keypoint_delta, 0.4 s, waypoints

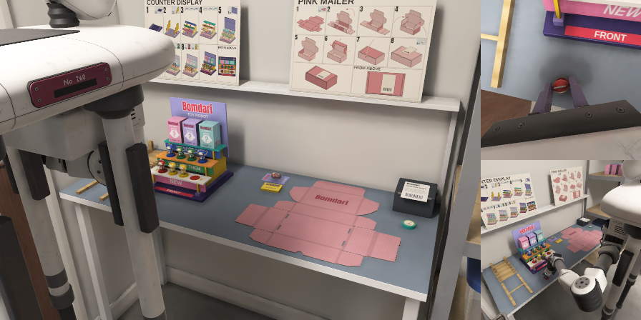R -387 703 1260, 4 90 43, 100 0 -8, 32. Base. Camera 737, -2 41 91, 100 4 0

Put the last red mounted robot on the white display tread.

R514471504509501499499501497 B500500500
